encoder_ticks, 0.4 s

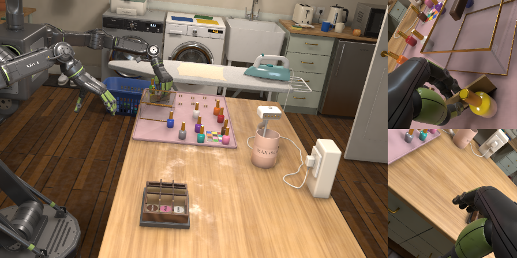R joints 141 86 -120 131 83 -73 39, 387 -312 1057, 0 0 -100, 99 15 0, 96, tips 15 -12 123, 21 106 124, 4 106 125, -13 107 122, -28 104 102. L joints 76 54 -81 56 120 -60 -62, 587 375 885, 4 -4 -100, -60 79 -6, 7, tips 16 -37 125, 24 -61 125, 6 -57 126, -10 -40 66, -22 -39 60. Torso joints 398. Base. Camera 644 -1650 1626, 6 91 -41, 99 -2 11
3652,3026,680,3541,2998,1212,2487,96,15,-12,123,21,106,124,4,106,125,-13,107,122,-28,104,102,2913,2665,1125,2690,3409,1361,1339,7,16,-37,125,24,-61,125,6,-57,126,-10,-40,66,-22,-39,60,398,0,0,2048

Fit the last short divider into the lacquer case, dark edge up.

3652,3026,680,3541,2998,1212,2487,96,15,-12,123,21,106,124,4,106,125,-13,107,122,-28,104,102,2915,2663,1125,2693,3406,1361,1345,0,15,-37,124,24,-53,125,6,-54,125,-10,-41,66,-22,-39,60,398,0,0,2048
